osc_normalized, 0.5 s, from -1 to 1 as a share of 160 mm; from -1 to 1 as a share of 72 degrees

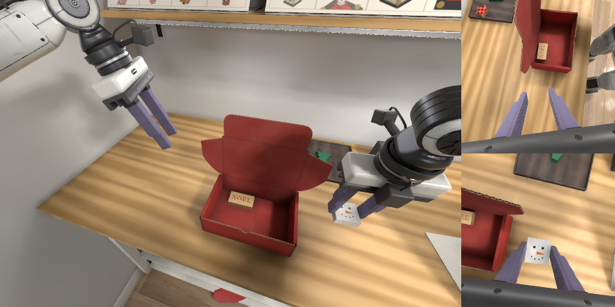R 372 -259 131, 18 -5 -98, -23 -97 1, 49. L 509 151 230, 0 -34 -94, -100 0 0, 44. Base. Head 0 42. Camera 153 0 494, 74 0 -67, 0 -100 0

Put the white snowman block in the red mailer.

[0.049, 0.763, 0.036, -0.001, 0.000, -0.042, 0.38, 0.000, 0.000, 0.000, 0.000, 0.000, 0.000, 0.32, 0.000, 0.000, 0.000, 0.000, 0.000]
